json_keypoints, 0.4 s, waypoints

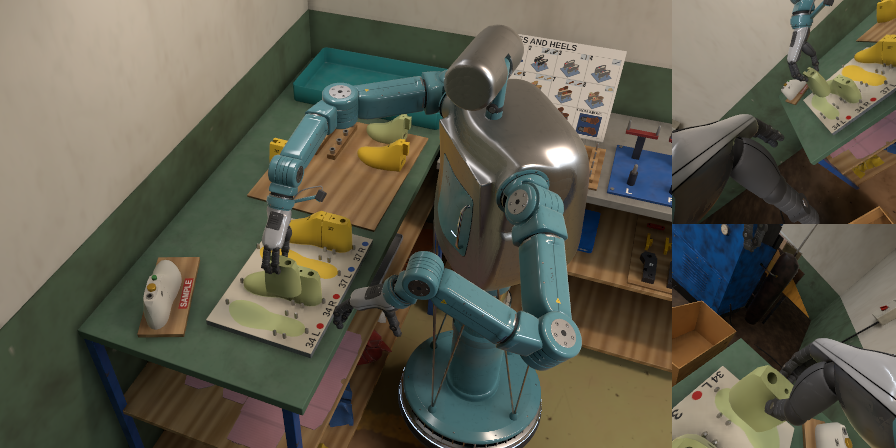R 588 55 1031, -1 0 -100, 58 81 -1, 32, tips 15 24 125, 20 71 125, 4 71 125. L 450 350 1098, 0 0 -100, -87 50 0, 96, tips 15 12 123, 21 -106 124, 4 -106 125. Base. Camera 705 1260 2246, -15 -72 -67, -97 23 -3
{"right": {"points": [588.6, 55.0, 1151.0, 572.8, 33.5, 1031.2, 602.9, 75.7, 1030.8], "thumb": [15.1, 23.9, 124.5], "index": [19.8, 70.7, 125.3], "middle": [3.9, 70.8, 125.1]}, "left": {"points": [449.6, 350.3, 1218.2, 399.5, 379.0, 1098.1, 500.0, 321.1, 1098.3], "thumb": [15.2, 12.0, 123.1], "index": [21.2, -105.7, 124.2], "middle": [4.1, -106.2, 125.3]}, "base": [0.0, 0.0, 0.000]}

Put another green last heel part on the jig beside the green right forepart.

{"right": {"points": [588.5, 78.8, 1074.6, 578.4, 63.9, 954.5, 599.7, 94.4, 954.7], "thumb": [17.3, 61.9, 108.5], "index": [19.8, 44.1, 116.3], "middle": [4.6, 56.1, 119.5]}, "left": {"points": [449.3, 350.2, 1218.6, 399.3, 378.8, 1098.4, 499.8, 320.8, 1098.8], "thumb": [15.2, 11.9, 123.1], "index": [21.2, -105.6, 124.3], "middle": [4.1, -106.1, 125.3]}}
